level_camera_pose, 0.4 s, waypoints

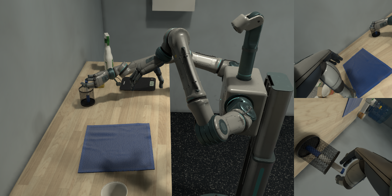R -340 740 1343, -96 15 24, -24 4 -97, 35, tips 15 23 122, 24 72 123, 7 72 123, -8 30 74, -18 32 65. L -1 538 955, 0 100 0, 100 0 0, 93, tips 15 8 122, 21 -102 120, 4 -103 123, -13 -103 120, -28 -100 99. Camera 874, 0 53 85, 100 0 0
R415685586404515524476504403035t500500500i500500500m500500500r500500500l500500500 L500635489500600500600500500093t500500500i500500500m500500500r500500500l500500500

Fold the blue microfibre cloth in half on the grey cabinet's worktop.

R416678586404515524476504403035i500501500m500501500r500502504l500501505 L500641484500600500600500493057t500480500i500521504m500521500r500520500l500512505
